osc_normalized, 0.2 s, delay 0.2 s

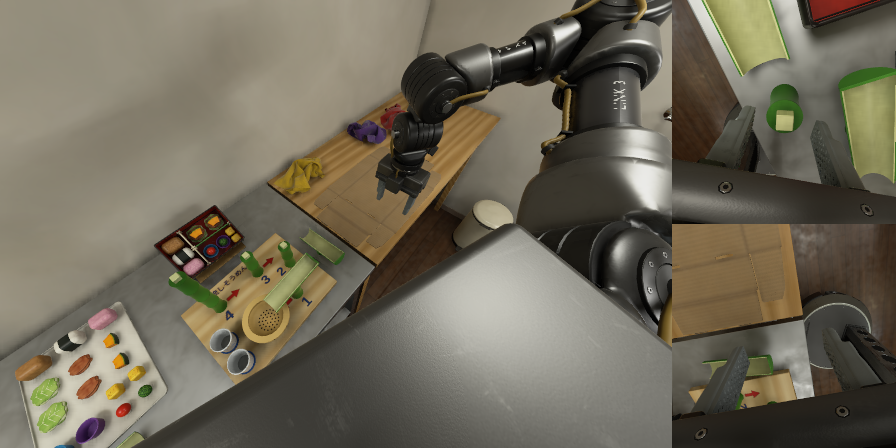R 379 -358 251, 0 0 -100, -93 -37 0, 70. L 96 517 78, 0 0 -100, 97 -23 0, 54. Base. Camera 112 -36 710, 50 -28 -82, -49 -87 0

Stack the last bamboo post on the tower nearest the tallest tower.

[0.000, 0.000, 0.000, 0.000, 0.000, 0.000, -0.27, -0.003, 0.008, -0.056, 0.000, 0.000, 0.000, 0.02, 0.000, 0.000, 0.000]
